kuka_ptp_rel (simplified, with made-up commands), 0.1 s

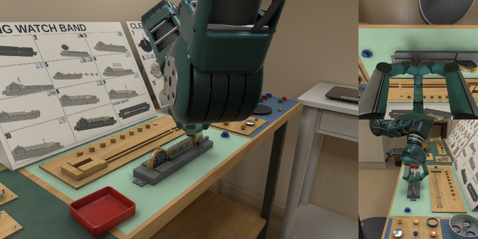R joints 59 13 95 -40 -98 -109, 214 -364 46, 0 0 -100, 77 64 0, 0, tips 0 -8 136, 6 4 136, -6 3 136. Torso joints 779. Base. Camera 88 206 295, 25 -90 -35, -96 -28 3

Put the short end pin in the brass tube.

PTP_REL {A1 0.00, A2 -0.01, A3 -0.14, A4 0.01, A5 0.11, A6 0.10}
GRIP(0.1)
